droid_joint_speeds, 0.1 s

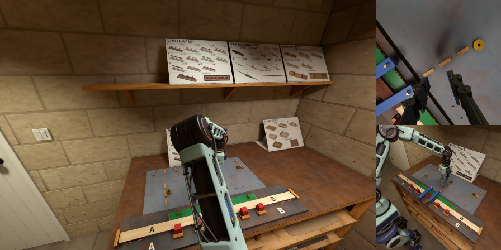R joints -13 44 -48 91 35 62 64, 533 -177 116, -1 0 -100, 95 -31 -1, 40. Torso joints 418. Base. Camera 10 114 691, 90 -21 -39, -23 -97 0

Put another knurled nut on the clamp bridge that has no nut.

[0.31, 0.23, 0.39, -0.69, -0.22, 0.16, -1.02, 0.71, 0.000, 0.000, 0.000, 0.00]
